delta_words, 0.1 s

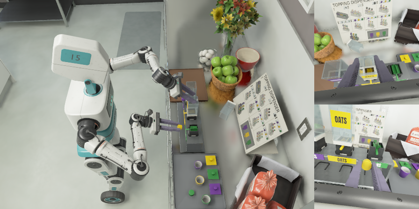R 74 1240 783, 94 33 0, 0 0 -100, 29. L 160 1074 871, 71 71 1, 1 0 -100, 45. Base. Camera 2283, -3 79 61, 100 4 0

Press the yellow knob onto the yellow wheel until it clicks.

R right 4 up 9 away 51 tipright 9 close 28 L right 0 tipaway 0 B500500500
